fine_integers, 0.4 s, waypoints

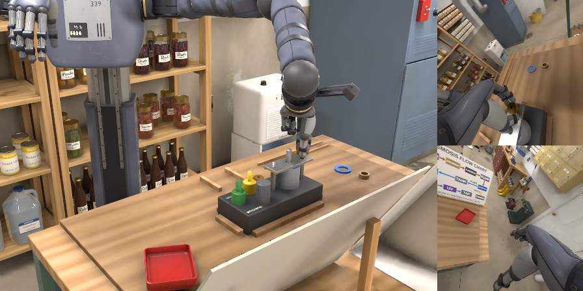R 507 -5 1224, 0 0 -100, 100 0 0, 96, tips 15 -12 123, 21 106 124, 4 106 125, -13 107 122, -28 104 102. L 466 531 980, 0 0 -100, 98 -22 0, 22, tips 16 -27 124, 24 -65 126, 6 -65 126, -10 -43 56, -22 -42 51. Base. Camera 1510 294 1445, -92 4 -40, 4 100 0
50677,-470,122413,-22213,-22205,21,9600,1497,-1205,12306,2111,10565,12424,396,10633,12532,-1253,10669,12162,-2814,10436,10222,46595,53080,98020,-24529,-19606,52,2245,1571,-2749,12443,2398,-6515,12550,615,-6473,12571,-1002,-4311,5602,-2203,-4195,5095,0,0,0

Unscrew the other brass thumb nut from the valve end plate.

50689,-490,122411,-22214,-22206,15,9600,1492,-1201,12307,2112,10562,12425,393,10631,12533,-1256,10666,12164,-2816,10434,10224,46520,53054,97989,-29969,-9394,74,2680,1582,-2538,12457,2399,-6767,12552,616,-6744,12581,-1002,-4261,5802,-2203,-4145,5295,0,0,2
